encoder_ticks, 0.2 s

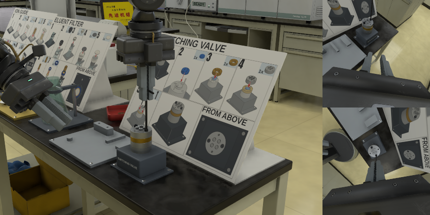R joints 97 0 -120 67 -64 18 -105, 600 -68 183, 0 0 -100, 100 -10 0, 3. L joints 32 31 -68 122 -23 -57 -117, 444 21 124, 54 -54 -65, -70 -71 0, 24. Torso joints 835. Base. Camera 194 -764 423, 51 80 -32, 84 -54 0
3154,2049,680,2813,1315,2253,851,3,2406,2399,1276,3438,1781,1402,714,24,835,0,0,2048

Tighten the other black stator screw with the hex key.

3123,2059,751,2788,1252,2208,1144,0,2406,2399,1276,3438,1781,1402,713,24,835,0,0,2048
